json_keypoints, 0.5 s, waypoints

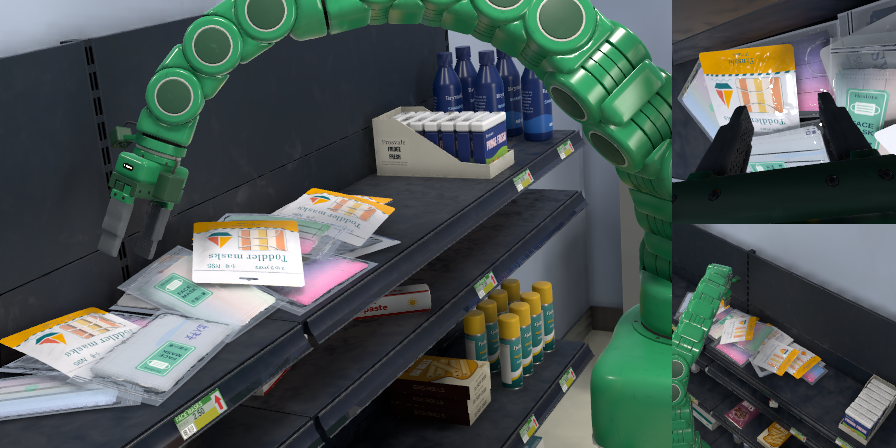R 703 441 124, 29 34 -89, 0 -93 -36, 62. Camera -266 1478 521, 50 -82 -27, -86 -50 -10
{"arm": {"points": [668.5, 399.6, 231.1, 702.8, 479.2, 138.6, 702.7, 402.7, 109.0]}}

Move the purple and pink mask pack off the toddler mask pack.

{"arm": {"points": [672.0, 439.1, 154.7, 710.5, 517.9, 63.1, 709.2, 441.4, 33.4]}}
